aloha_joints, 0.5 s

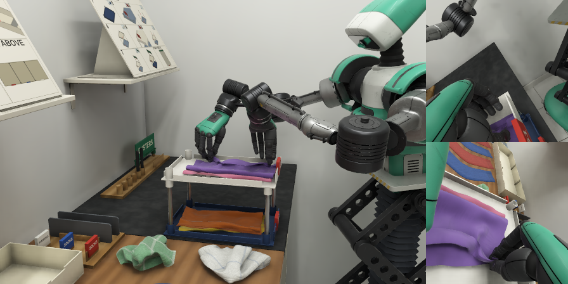R joints 68 33 -57 101 56 -75 10, 545 -44 192, 8 -8 -99, 71 70 0, 0, tips 13 43 125, 19 53 126, 5 49 124, -13 47 122, -28 49 109. L joints 82 42 -74 109 111 -74 -41, 377 22 206, -9 1 -100, 27 96 -1, 32, tips 15 -23 124, 21 -70 125, 4 -70 125, -13 -70 122, -28 -72 109. Torso joints 269. Base. Camera 604 1191 556, -5 -97 -25, -100 5 0
[1.440, 0.735, -1.286, 1.896, 1.939, -1.294, -0.713, 0.33, 0.015, -0.023, 0.124, 0.021, -0.070, 0.125, 0.004, -0.070, 0.125, -0.013, -0.070, 0.122, -0.028, -0.072, 0.109, 1.186, 0.577, -0.988, 1.765, 0.977, -1.315, 0.178, 0.00, 0.013, 0.043, 0.125, 0.019, 0.053, 0.126, 0.005, 0.049, 0.124, -0.013, 0.047, 0.122, -0.028, 0.049, 0.109, 0.269, 0.000, 0.000, 0.000]

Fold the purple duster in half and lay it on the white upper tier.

[1.451, 0.731, -1.277, 1.892, 1.948, -1.306, -0.706, 0.33, 0.015, -0.023, 0.124, 0.021, -0.071, 0.125, 0.004, -0.070, 0.125, -0.012, -0.070, 0.121, -0.028, -0.073, 0.109, 1.186, 0.577, -0.988, 1.765, 0.977, -1.315, 0.178, 0.00, 0.017, 0.064, 0.116, 0.019, 0.037, 0.120, 0.005, 0.045, 0.122, -0.013, 0.047, 0.122, -0.028, 0.049, 0.109, 0.269, 0.000, 0.000, 0.000]
